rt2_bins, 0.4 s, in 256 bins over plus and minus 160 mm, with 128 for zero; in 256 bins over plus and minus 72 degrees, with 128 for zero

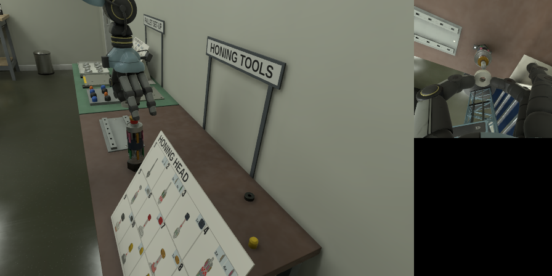R 602 -202 263, 0 -2 -100, -31 -95 2, 29, tips 0 -28 158, 30 100 174, 0 24 160, -30 100 174. Camera 15 -759 580, 80 36 -48, 45 -89 9

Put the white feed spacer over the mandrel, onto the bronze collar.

0 134 126 128 128 128 128 231 128 128 128 128 128 128 128 128 128 128 128 128
